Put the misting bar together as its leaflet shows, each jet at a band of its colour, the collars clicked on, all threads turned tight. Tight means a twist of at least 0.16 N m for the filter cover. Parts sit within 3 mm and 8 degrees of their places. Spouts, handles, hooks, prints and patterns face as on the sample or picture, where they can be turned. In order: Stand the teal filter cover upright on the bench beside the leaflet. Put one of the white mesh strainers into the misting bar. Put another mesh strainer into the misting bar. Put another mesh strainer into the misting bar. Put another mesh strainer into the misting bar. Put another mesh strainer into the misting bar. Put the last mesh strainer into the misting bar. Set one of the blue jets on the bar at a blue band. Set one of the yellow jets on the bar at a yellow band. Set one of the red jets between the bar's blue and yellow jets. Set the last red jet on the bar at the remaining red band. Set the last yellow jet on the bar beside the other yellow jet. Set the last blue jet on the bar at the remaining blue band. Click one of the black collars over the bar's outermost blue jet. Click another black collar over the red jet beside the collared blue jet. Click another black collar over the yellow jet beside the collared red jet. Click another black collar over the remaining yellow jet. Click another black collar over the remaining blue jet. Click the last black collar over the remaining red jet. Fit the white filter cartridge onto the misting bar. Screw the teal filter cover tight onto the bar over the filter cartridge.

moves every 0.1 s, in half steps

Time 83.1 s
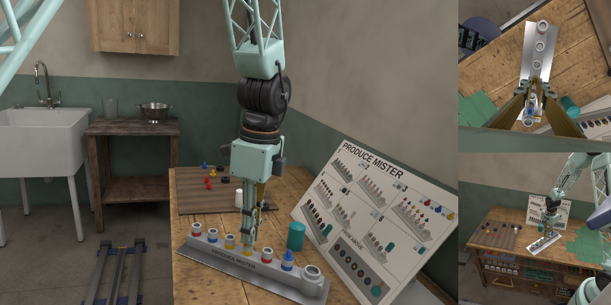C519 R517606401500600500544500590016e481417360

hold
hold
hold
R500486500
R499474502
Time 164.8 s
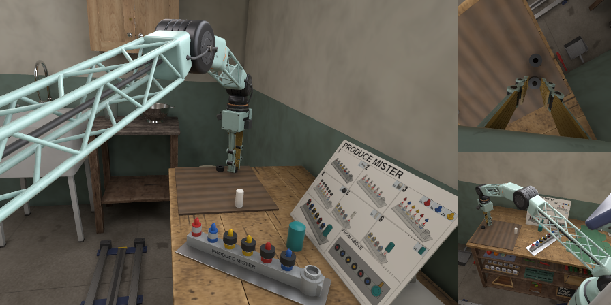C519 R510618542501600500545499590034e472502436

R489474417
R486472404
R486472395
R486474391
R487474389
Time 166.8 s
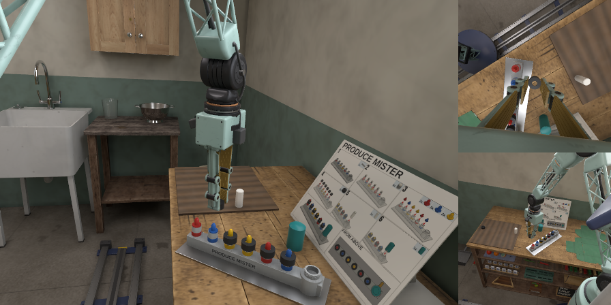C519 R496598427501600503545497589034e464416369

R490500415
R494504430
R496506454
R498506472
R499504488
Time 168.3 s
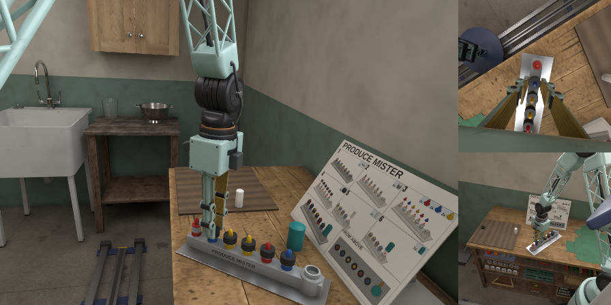C519 R495609413500600500545500589035e468417369

R500518500
R500516500
hold
hold
R500506500
R500498500
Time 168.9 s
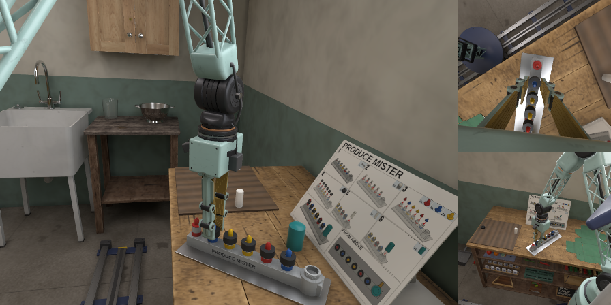C519 R495609413500600500545500589034e469417370

R500496500
hold
hold
R500498500500500500510
R500500500
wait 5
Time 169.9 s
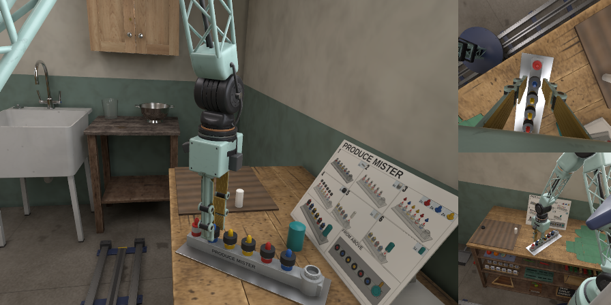C519 R495609413501600500545500589045e469417370

R500488500
R500474500
R500458500
R501454503
R500464513
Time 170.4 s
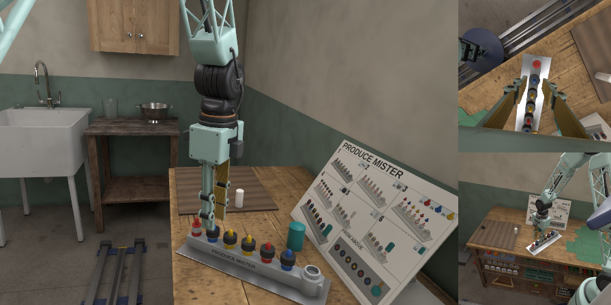C519 R495600413501600501545499589045e465413364

R501478530500500500505
R501492556
R502498583
R502506601
R501510607
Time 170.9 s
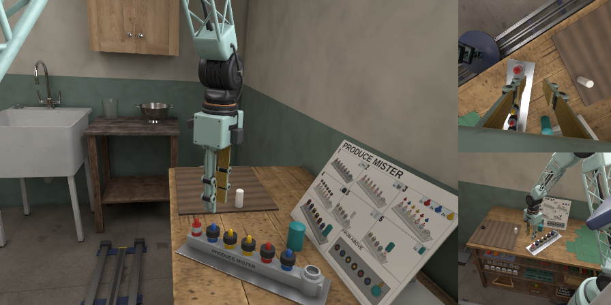C519 R495599432501600499545501589050e464416371

R502512610
R501512612
R501512612
R502514610
R502516610
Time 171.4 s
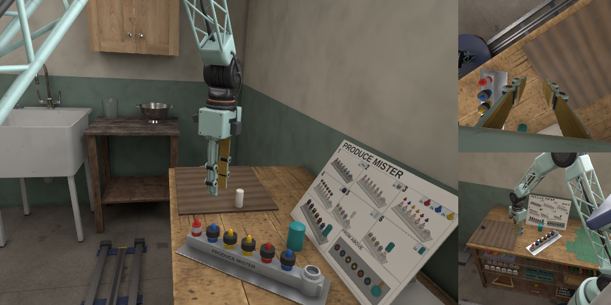C519 R495602461500600498545502589050e463429388

R501516612
R501516612
R502516610
R504516611
R502516610
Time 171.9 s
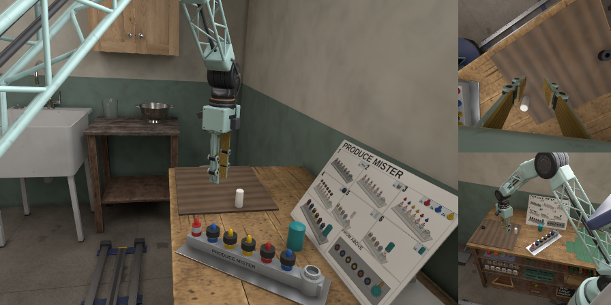C519 R495606491500600498545502589050e464444405

R501516612
R502518610
R504518611
R504518611
R503518613
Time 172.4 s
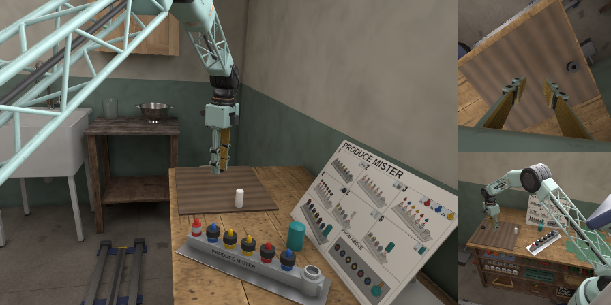C519 R495609520500600498545502589050e463466421

R502518610
R502518606
R503516599
R502514583
R503512566
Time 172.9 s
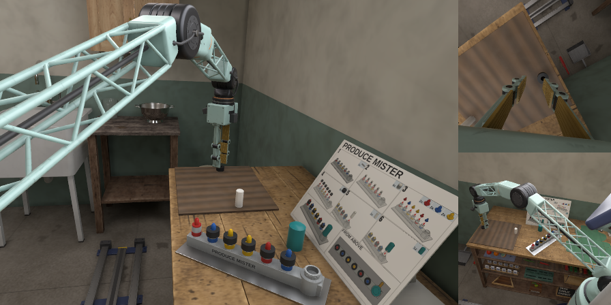C519 R495613544500600498545502589050e463494436

R503506544
R502506528504500500500
R503502512
hold
hold
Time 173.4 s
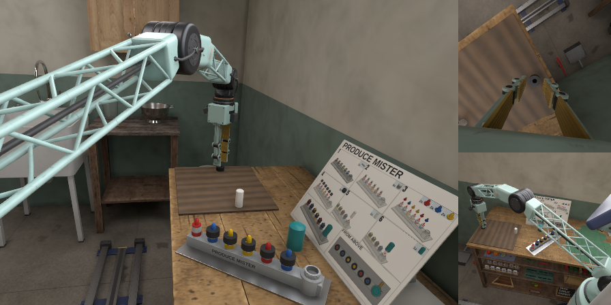C519 R495614549500600500545500589050e463503439

hold
R500508500
R500516500
R500526500
R500526500
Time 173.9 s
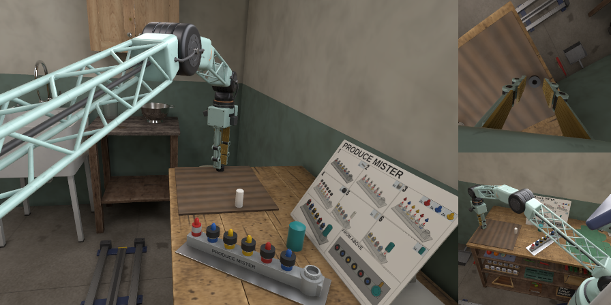C519 R495617549500600500545500589050e464504439

R500522500
R500512500
R500506500
hold
R500500500500500500477
